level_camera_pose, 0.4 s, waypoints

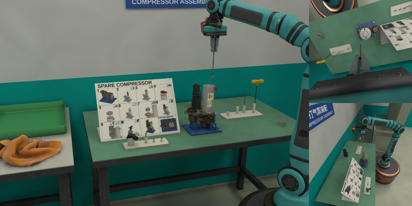R 312 277 1680, 0 100 1, -96 0 -27, 7. Camera 1444, 0 32 95, 100 0 0
R578569670500600501404500473007

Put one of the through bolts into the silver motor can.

R570572663499600500404499473000
